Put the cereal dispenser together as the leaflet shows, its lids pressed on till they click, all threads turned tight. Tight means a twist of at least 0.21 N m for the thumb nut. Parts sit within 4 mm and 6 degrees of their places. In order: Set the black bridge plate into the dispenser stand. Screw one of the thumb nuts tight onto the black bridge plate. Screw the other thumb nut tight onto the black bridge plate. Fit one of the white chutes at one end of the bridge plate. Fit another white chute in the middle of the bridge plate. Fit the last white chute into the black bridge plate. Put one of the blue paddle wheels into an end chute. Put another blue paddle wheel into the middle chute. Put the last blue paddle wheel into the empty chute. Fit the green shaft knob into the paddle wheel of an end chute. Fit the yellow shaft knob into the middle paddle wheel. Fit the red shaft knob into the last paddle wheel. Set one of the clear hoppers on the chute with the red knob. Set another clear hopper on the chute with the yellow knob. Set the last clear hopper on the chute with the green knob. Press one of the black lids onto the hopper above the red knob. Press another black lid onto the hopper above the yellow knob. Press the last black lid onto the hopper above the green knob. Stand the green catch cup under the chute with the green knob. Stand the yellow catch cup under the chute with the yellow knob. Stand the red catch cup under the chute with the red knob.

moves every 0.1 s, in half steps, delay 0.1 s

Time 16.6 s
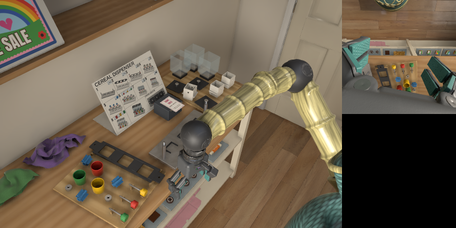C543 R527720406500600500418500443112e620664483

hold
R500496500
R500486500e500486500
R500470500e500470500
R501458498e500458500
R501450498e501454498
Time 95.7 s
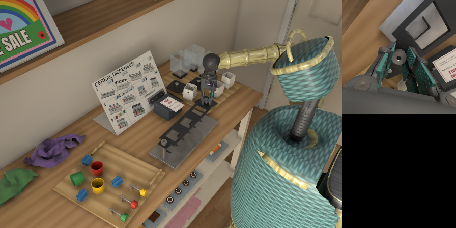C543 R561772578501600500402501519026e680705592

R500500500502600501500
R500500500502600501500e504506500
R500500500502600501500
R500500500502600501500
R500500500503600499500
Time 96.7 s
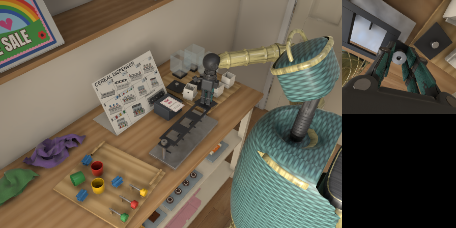C543 R561772578500600499548501588026e680705592

R500500500503600499500
R500500500503600499500e497504501
R500500500503600499500
R500500500503600499500
R500500500503600499500
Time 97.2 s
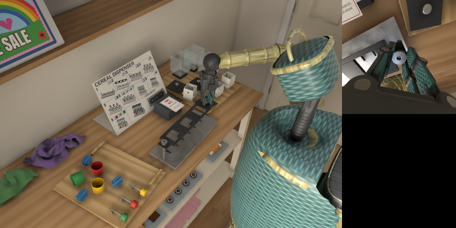C543 R561772578499600499599501513026e680705592

R500500500503600499500
R500500500501600498500
R500500500501600498500e495506502
R500500500501600498500
R500500500501586498511
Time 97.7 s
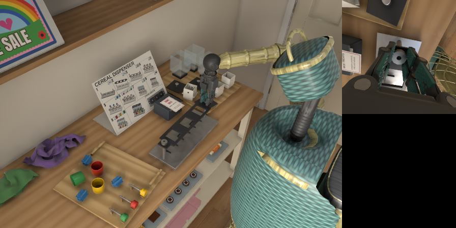C543 R561772578500600500569500427026e680705592

R500500500501550498500
hold
R499498497500502500500
hold
hold
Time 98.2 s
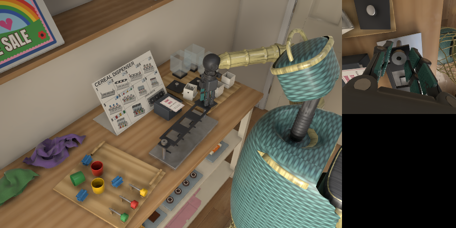C543 R561772578500600500542500409037e680705592

R500500500500458500500
R500500500501416498500
R501498498501400498500
R499498497500400500500
R499500497498400499500e502506501
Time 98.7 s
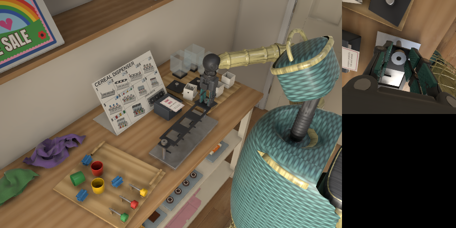C543 R561772578500600501586500449037e680705592

R500500500498400499500
R500500500500400500500
R498498499500400500500
R499498497501402498500
R499500497500400500500
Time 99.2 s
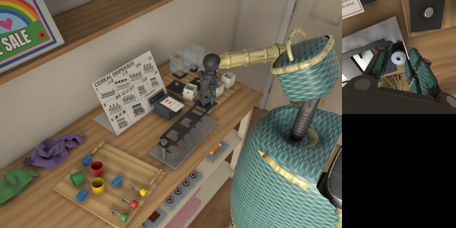C543 R561772578500600500592500539037e680705592

R501500498500400500500
R500500500500400500500e500508500
R498498499500400500500
R498500499499400497500
R501498498501400498500
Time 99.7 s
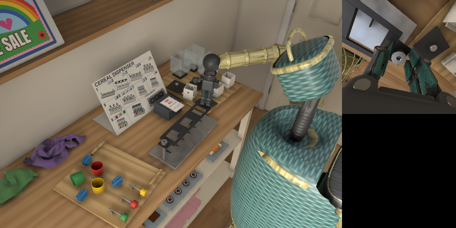C543 R560772578500600500523500597037e680706592

R501500498500400500500
R501498498498400499500
R498498499498400499500
R498500499500400500500e500506500
R499500497500400500500
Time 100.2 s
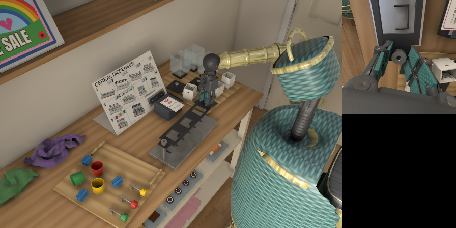C543 R560772578500600500435500576037e680705592

R501500498501400498500
R500498500501400498500
R498498499500400500500
R499500497498402499500
R501500498498400499500
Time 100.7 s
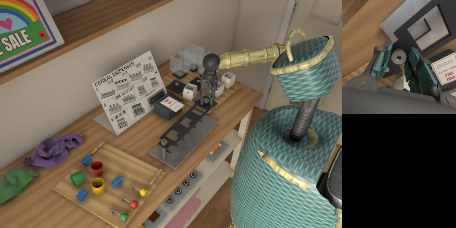C543 R560772578500600501400500492037e680705592

R500498500500398500500e498504499
R498498499500398500500
R499500497501400498500
R501500498501400498500
R501498498500400500500
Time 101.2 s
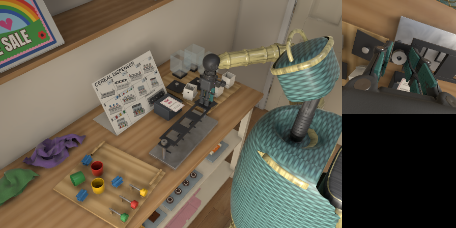C543 R561772578501600501449501414037e680705592

R498498499500414500500e500506500
R498500499500452500500
hold
R500498500500498500500
R501498498500500500481
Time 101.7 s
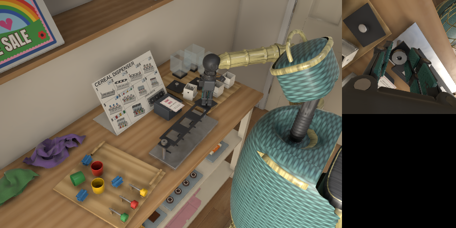C543 R560772578500600501496501400037e680705592

hold
hold
hold
hold
hold
R500500500500542500500
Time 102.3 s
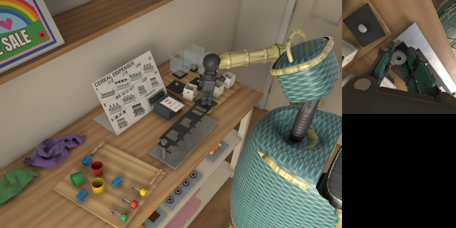C543 R561772578500600500496500400026e680705592

R500500500500584500500
R500500500500598500500
R500500500500600500500
R500500500502600501500
R500500500502600501500e500504500
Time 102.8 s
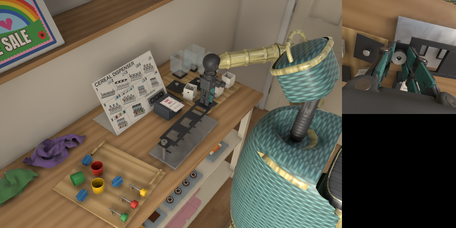C543 R561772578500600500427500431026e680705592

R500500500500602500500
R500500500500602500500
R500500500502600501500
R500500500502600501500
R500500500502600501500e502508501
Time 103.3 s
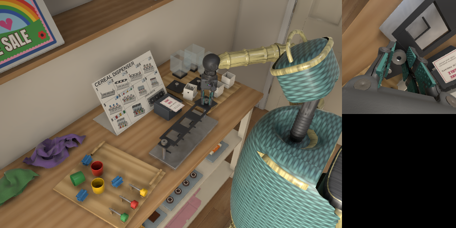C543 R561772578500600500402500518026e680705592

R500500500502600501500
R500500500502600501500
R500500500502600501500
R500500500502600501500
R500500500502600501500
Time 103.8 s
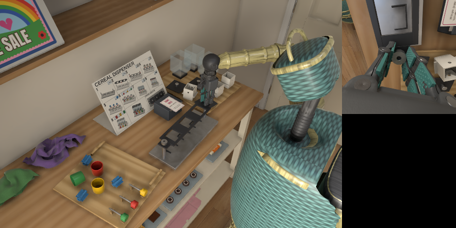C543 R560772578500600500457500590026e680705592

R500500500502600501500
R500500500502602501500
R501500498503600499500e502506501
R501500498503600499500
R501500498503600499500
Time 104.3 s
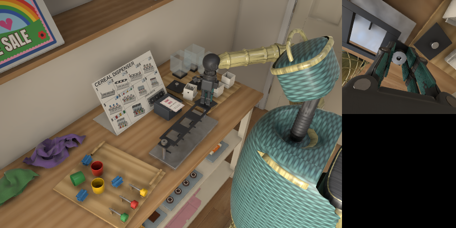C543 R560772578500600500548500588026e680705592

R501500498503600499500
R501500498503600499500
R501500498503600499500
R501500498500600500500
R501500498500600500500e500504500
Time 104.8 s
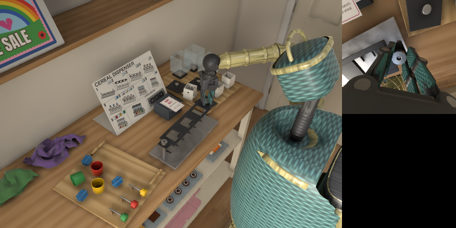C543 R561772578500600500599500513026e680705592

R501500498500600500500
R501500498502600501500
R501500498502600501500
R500500500502600501500
R500500500502588501511e500504500
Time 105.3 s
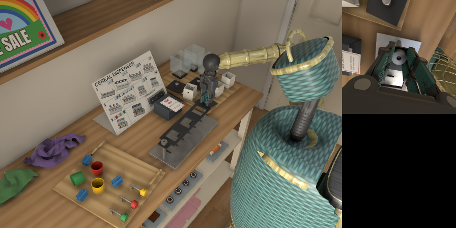C543 R561772578500600500569500428026e680705592

R500500500502550501500
R498498499500516500500
R499498497500502500500
hold
R499500497
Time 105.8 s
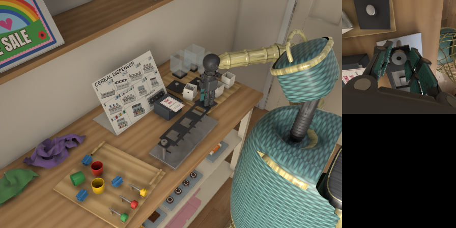C543 R561772578500600500543500410037e680705592

hold
hold
R500498500500458500500
R500498500500416500500
R500498500500402500500
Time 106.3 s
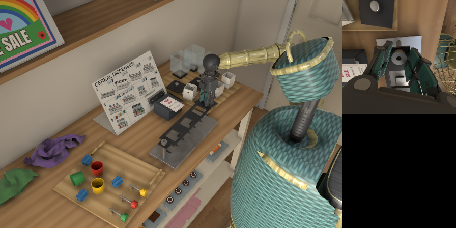C543 R561772578500600500561500421037e680705592

R499500497500400500500
R499500497501400498500e499506502
R499500497501400498500
R500500500500400500500
R500498500500400500500
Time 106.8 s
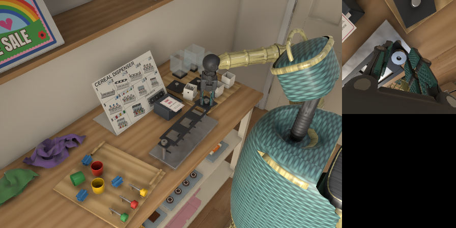C543 R561773578500600501600500503037e680705592

R501498498498402499500
R499500497498400499500
R498500499500400500500e500504500
R498498499500400500500
R501498498501400498500
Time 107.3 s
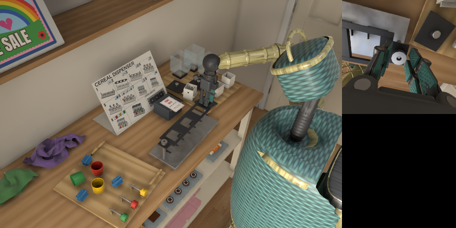C543 R560772578500600500557500582037e680705592

R501498498501400498500
R499500497500400500500
R498500499498400499500e502502501
R500500500498400499500
R500500500500400500500
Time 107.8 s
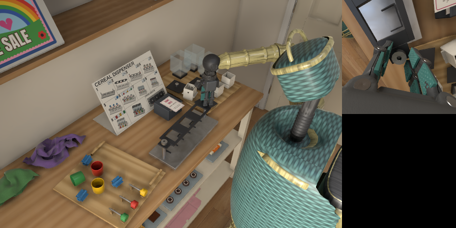C543 R561772578501600500467500594037e680705592

R501498498500400500500
R499498497500400500500e500504500
R498498499500400500500
R500500500501400498500
R500500500501400498500
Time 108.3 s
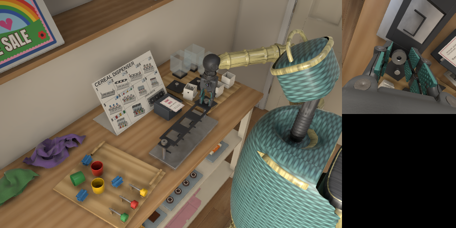C543 R561772578500600500404500529037e680705592

R499498497500400500500
R499498497498400499500
R501500498499400497500e499508502
R498500499501400498500
R498500499500400500500
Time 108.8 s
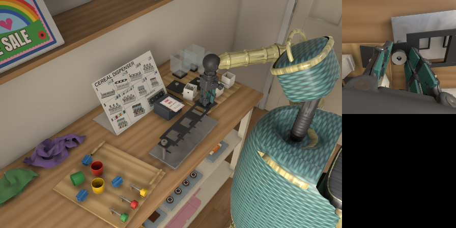C543 R561772578501600500420501440037e680705592

R498498499500402500500
R501498498500400500500
R501498498500412500500
R500500500500450500500
hold
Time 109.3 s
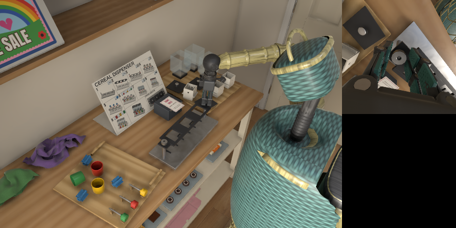C543 R561772578500600501493501400037e680705592

hold
R499500497500500500481
hold
hold
hold
